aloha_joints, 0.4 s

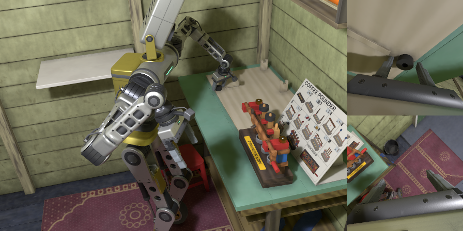R joints 151 98 -107 112 -88 109 -165, 335 -471 422, 42 0 -91, 0 -100 0, 110. L joints 82 95 -127 93 -106 62 -31, 188 589 27, -26 21 -94, -62 -79 0, 61. Torso joints 461. Base. Camera 623 -1301 1162, -30 77 -57, 95 32 -7
[1.439, 1.663, -2.210, 1.625, -1.854, 1.082, -0.542, 0.56, 2.634, 1.710, -1.871, 1.946, -1.532, 1.903, -2.886, 1.00, 0.461, 0.000, 0.000, 0.000]

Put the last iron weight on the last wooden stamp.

[1.439, 1.663, -2.209, 1.626, -1.856, 1.082, -0.541, 0.30, 2.634, 1.710, -1.871, 1.946, -1.532, 1.903, -2.886, 1.00, 0.461, 0.000, 0.000, 0.000]
